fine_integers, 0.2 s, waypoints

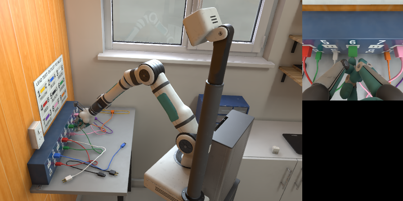R 757 122 95, 56 44 -71, -9 -81 -57, 22, tips 0 24 108, -22 9 81, 14 19 147, 4 -8 128, -23 -7 146. Base. Camera -285 824 944, 51 -71 -48, -80 -60 5
75659,12181,9548,-24577,3520,-7114,2184,0,2386,10785,-2244,905,8100,1433,1943,14684,412,-773,12823,-2251,-743,14623,0,0,0

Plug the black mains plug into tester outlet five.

73492,11932,11802,-24751,2603,-7181,2874,0,2795,9926,-1953,691,9357,1416,1998,14651,910,-1133,12146,-2253,-742,14596,12,5,-1
